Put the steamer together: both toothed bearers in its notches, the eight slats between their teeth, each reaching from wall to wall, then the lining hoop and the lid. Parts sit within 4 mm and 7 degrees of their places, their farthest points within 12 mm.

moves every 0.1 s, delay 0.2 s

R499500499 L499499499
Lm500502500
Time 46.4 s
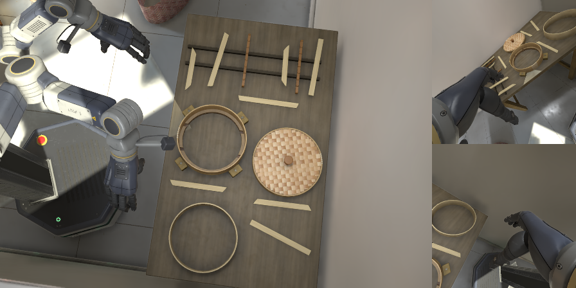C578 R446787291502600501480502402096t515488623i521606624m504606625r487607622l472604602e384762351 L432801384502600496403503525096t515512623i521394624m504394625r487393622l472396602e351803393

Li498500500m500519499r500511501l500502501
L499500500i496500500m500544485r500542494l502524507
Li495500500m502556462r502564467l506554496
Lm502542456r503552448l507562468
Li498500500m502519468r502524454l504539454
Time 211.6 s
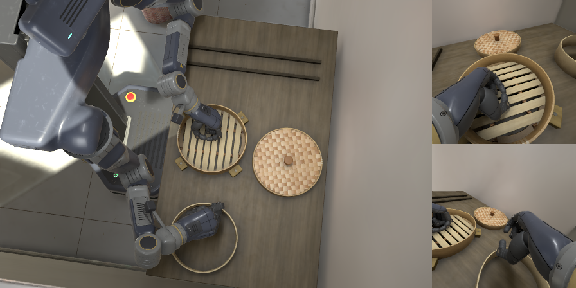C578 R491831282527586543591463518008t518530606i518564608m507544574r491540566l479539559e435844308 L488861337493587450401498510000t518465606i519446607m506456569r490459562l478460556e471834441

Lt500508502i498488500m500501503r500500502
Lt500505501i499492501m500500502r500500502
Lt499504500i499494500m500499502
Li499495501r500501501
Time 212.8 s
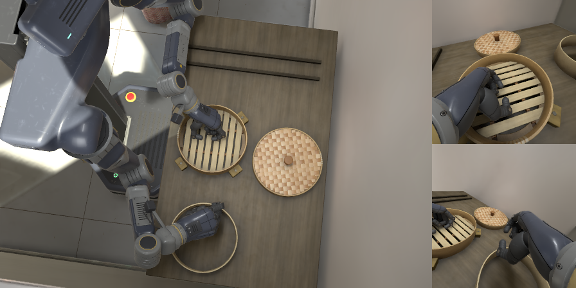C578 R491831282527586543591463518008t518530606i518564608m507544574r491540566l479539559e435844308 L488861336493587450401498510013t517473606i517434607m506456574r490460566l479461559e471834441

L499486500t501499500i500500501
L498485500500501500500i501502499
L498488500i501503499
L499493501
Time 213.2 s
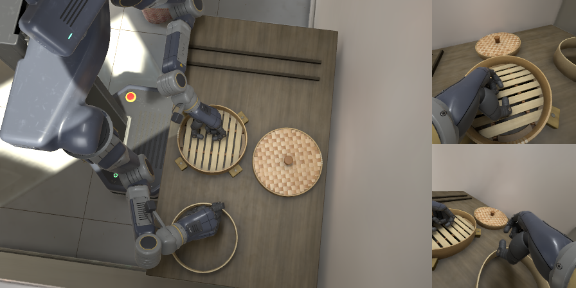C578 R491831282527586543591463518008t518530606i518564608m507544574r491540566l479539559e435844308 L488857336493587451401498510013t517472606i517432609m506456574r490460566l479461559e472835440

hold
hold
hold
Rt500499502i499502503m500500501
Rt500492510i499511512m499501513
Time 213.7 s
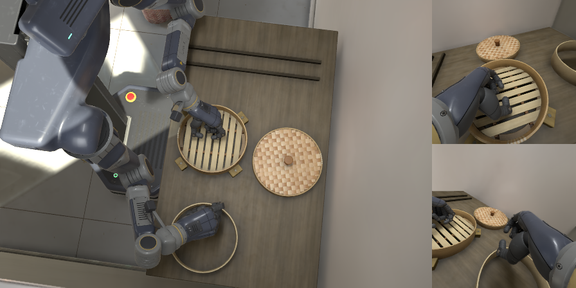C578 R491831282527586543591463518009t518530607i518564608m507544574r491540566l479539559e435844308 L488854336493587451401498511012t517472606i518434608m506456574r490460566l479461559e472834439

Rt500479517i500527517m498512534
Rt499466515i503536512m499542547
Rt500466507i506529504m500554536
Rt498477500i506515499m502550517
Ri504505499
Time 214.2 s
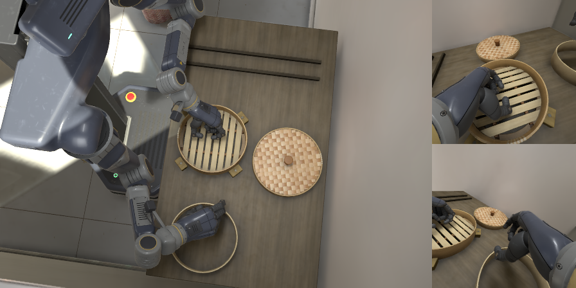C578 R491831282527586543591463518076t517498625i520601625m505578623r491540566l479539559e435844308 L488855336493587451401498511012t517472606i518434608m506456574r490460566l479461559e472834439

Rm501512500
Rt499499500
L499498501
L500495503
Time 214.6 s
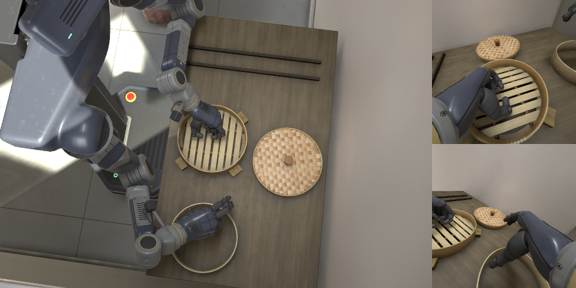C578 R491831282527586543591463518096t516488623i524605624m506605626r491540566l479539559e435844308 L488855336493587451401498511012t517472606i518434608m506456574r490460566l479461559e472834439

L501491506500500499500
L504485513501500496500
L507479520502499493500e509491512
L509473528502499491500e510487519
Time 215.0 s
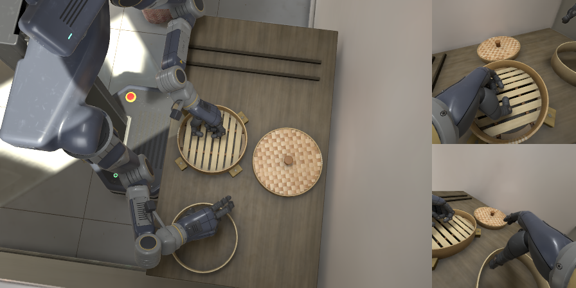C578 R491831282527586543591463518096t515488623i524605624m506606625r491540566l479539559e435844308 L489851339495587451401500511012t517472606i518434608m506456574r490460566l479461559e473834441

L511470535502499490500e508485526
L513470541502499488500e506481534
L515472544503498487500e504476540
L515475545503498488500e498471545
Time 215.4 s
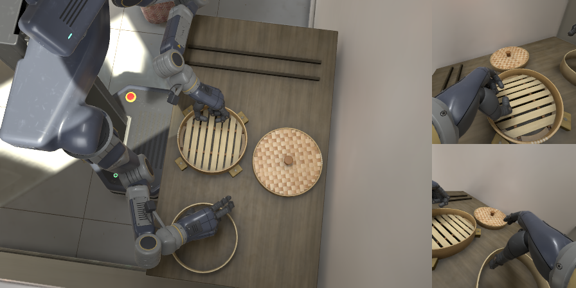C578 R491831282527586544591463518096t515488623i524605624m506606625r491540566l479539559e435844308 L494840351507588454401513509012t517472606i518434608m506456574r490460566l479461559e476827452

L514478544503498488500e491468547
L512484538503499490500e486469543
L509489530502499492500e485472535
L507492520501499495500
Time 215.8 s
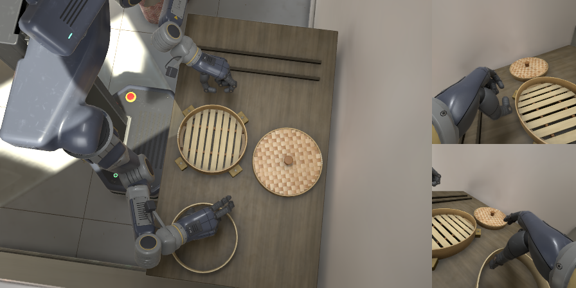C578 R491831282527586543591463518096t515488623i524605624m506606625r491540566l479539559e435844308 L501829371525587458405531508012t517472606i518434608m506456574r490460566l479461559e473813472

L504495512501499497500
L501497505
hold
hold
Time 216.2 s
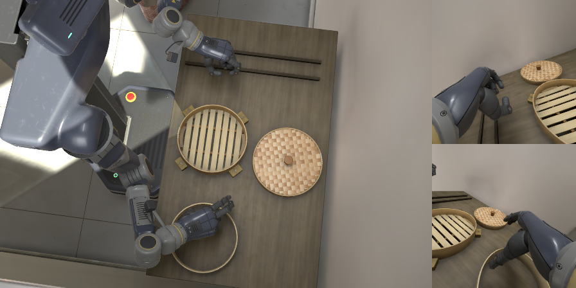C578 R491831282527586543591463518096t515488623i524605624m506606625r491540566l479539559e435844308 L504826379531586460407537507012t517472606i518434608m506456574r490460566l479461559e469807479

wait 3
L499500500
hold
L499500500
hold
L499500500
B499500498
B496502490
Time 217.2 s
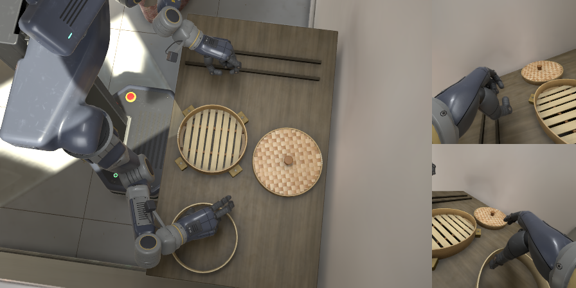C578 R491831282527586543591463518096t515488623i524605624m506606625r491540566l479539559e435844308 L504827379531586460407537507012t517472606i518434608m506456574r490460566l479461559e469807479

B491506477
B486510463
B482514450
B478517440
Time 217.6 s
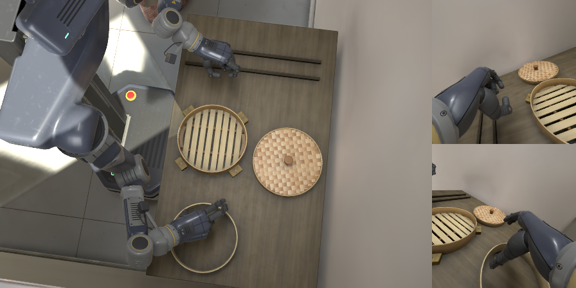C578 R482831279529586542592463512096t515488623i524605624m506606625r491540566l479539559e427844309 L501827375528586458408537513012t517472606i518434608m506456574r490460566l479461559e473808477

B475518434
B474519430
B474519429
B475519431
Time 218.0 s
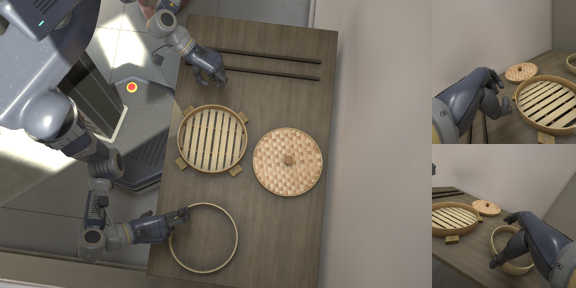C578 R449831277538586534592463491096t515488623i524605624m506606625r491540566l479539559e406844316 L489826366518586453413537534012t517472606i518434608m506456574r490460566l479461559e483808472

B477518436
B480515444
B484512455
B489508469
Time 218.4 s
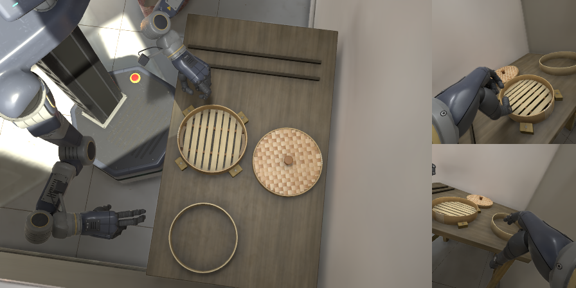C578 R424831279543586527589463476096t515488623i524605624m506606625r491540566l479539559e386844328 L479827361510586450420537548012t517472606i518434608m506456574r490460566l479461559e493808465

B494504483
hold
hold
R499500500
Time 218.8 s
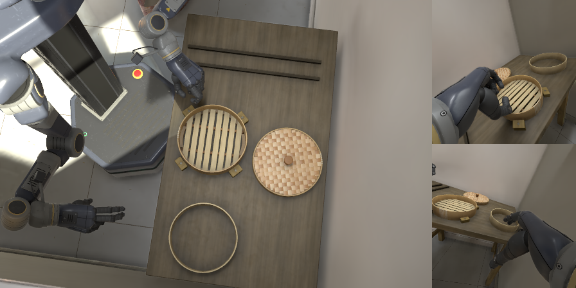C578 R416831281545586524588463470096t515488623i524605624m506606625r491540566l479539559e380844332 L476827359507586450423537553012t517472606i518434608m506456574r490460566l479461559e495807462

hold
hold
hold
hold
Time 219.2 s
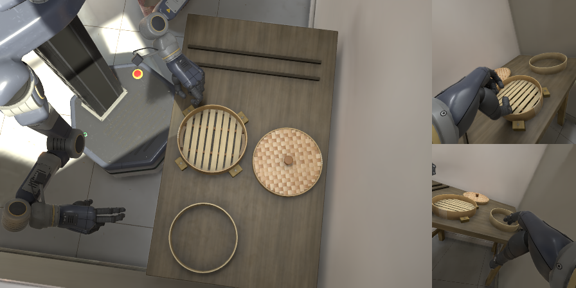C578 R416831281545586524588463470096t515488623i524605624m506606625r491540566l479539559e380844332 L476827359507586450423537553012t517472606i518434608m506456574r490460566l479461559e495807462

hold
R502500500t500509501i500488501m500493500 L503500503
R504501500499501500500t500513501i500484501m500488500 L508500506
R508503499497501500500t500514501i500486501m500489500 L514501511
R513504498496502500500i500488500m500489500 L521502516
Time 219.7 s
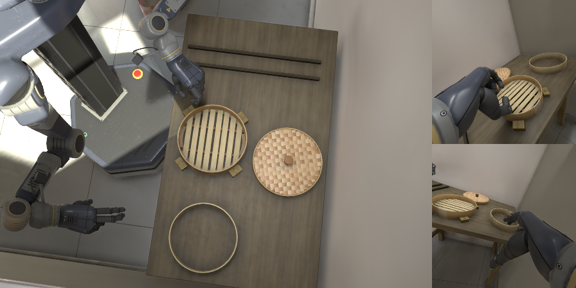C578 R417831281545586524588463470094t515491624i524599625m506603626r491540566l479539559e380844332 L477827359507586450423537553012t517472606i518434608m506456574r490460566l479461559e495805466

R518505497495503500500t500506501i500488500m500488500 L529503520e483461544
R521506497495503499500t500501499i500489500m500488500 L534504524e477455545
R522506496495503499500t500501498i500488500m500488500 L538504527e471456541
R523507495494504500500t500506499i500488500m500488500 L540504527e471461533
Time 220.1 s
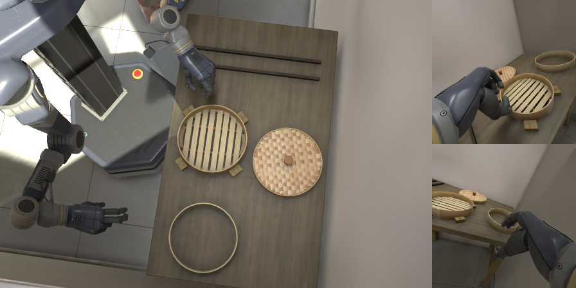C578 R425834279546587516587460469063t515505625i524580625m506585626r491540566l479539559e380845337 L490828368507586450423537553012t517472606i518434608m506456574r490460566l479461559e487789484

R523507495494504500500t500509500i500495500m500488500 L539503526e475467522
R523507495494504499500t500510500i500495500m500489500 L536503525e479474516
R523508495494504499500t500511500i500497500m500494500 L530503521499499499500e485481510
R523508496494504500500t500511500m500496500 L524502516e492487505
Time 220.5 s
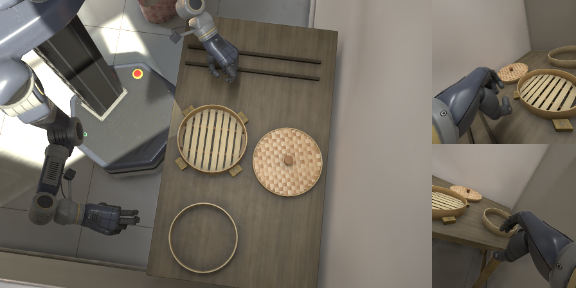C578 R434836277546588508585458468046t515511625i524571626m506573626r491540566l479539559e378846341 L505830379507586450423537553012t517472606i518434608m506456574r490460566l479461559e476774495

R523507495494504500500i500499500m500499500 L516501511500500500500e495494503
R523507495494504499500t500503499i500497499m500497499r499501499l500500499 L509500507e496498503
R523507495494504499500t500503500i500499500m500500499r499500500l500500501 L503500503e499499501
R523508495494504500500t500503499m500499499l500501500 L500500501
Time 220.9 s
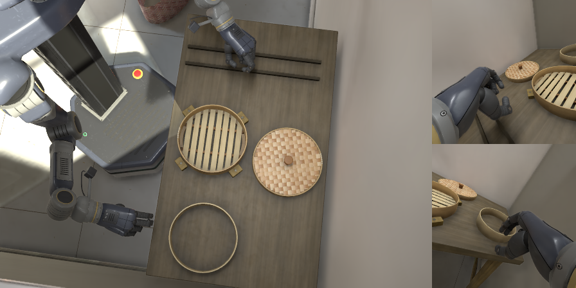C578 R445840274547588497583455467030t515522625i524568625m506567626r491540566l479539559e377846344 L515831385508586450423537552012t517472606i518434608m506456574r490460566l479461559e473771496

R523507495494504500500t500505499i500499500m500499500r500500498l500500498
R521506496495504500500t500503500i500501500m500501501r500501500l501500500
R518506497496503500500t500503500i500499500m500499500r500500499l500499500 L499499500
R514505497496502499500t499500500i500501500m500501500r500500501l500500501
